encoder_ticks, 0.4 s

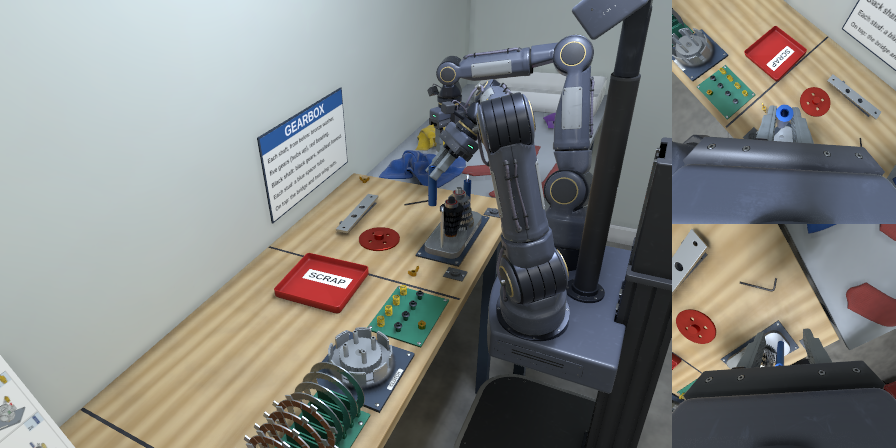R joints 8 10 15 91 -22 82 -140, 423 -270 201, 0 0 -100, -50 -87 0, 54. L joints -51 22 14 99 -52 95 -67, 354 23 258, 50 43 -75, 65 -76 0, 21. Torso joints 455. Base. Camera -96 1165 860, 47 -71 -52, -86 -51 -9
2141,2159,2215,3084,1793,2984,452,54,1463,2294,2212,3169,1458,3132,1287,21,455,0,0,2048

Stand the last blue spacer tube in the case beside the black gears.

2141,2159,2215,3084,1793,2984,452,54,1431,2322,2225,3162,1475,3150,1331,0,455,0,0,2048
